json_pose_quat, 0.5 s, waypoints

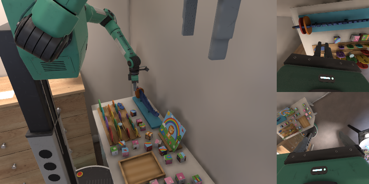R 420 -550 800, 0 0 -100, 0 -100 0, 110. L 389 396 166, 0 0 -100, -2 -100 0, 13. Base. Camera 292 -847 889, 8 85 -52, 99 -11 -2
{"right": {"position": [0.420, -0.550, 0.800], "rotation": [0.000, 1.000, 0.000, -0.001], "gripper": 0.110}, "left": {"position": [0.389, 0.396, 0.166], "rotation": [0.001, 1.000, -0.011, 0.001], "gripper": 0.013}, "base": [0.000, 0.000, 0.000]}

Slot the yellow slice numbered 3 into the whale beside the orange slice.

{"left": {"position": [0.334, 0.266, 0.167], "rotation": [0.000, 0.963, -0.271, 0.000], "gripper": 0.020}, "base": [0.000, 0.000, -0.001]}
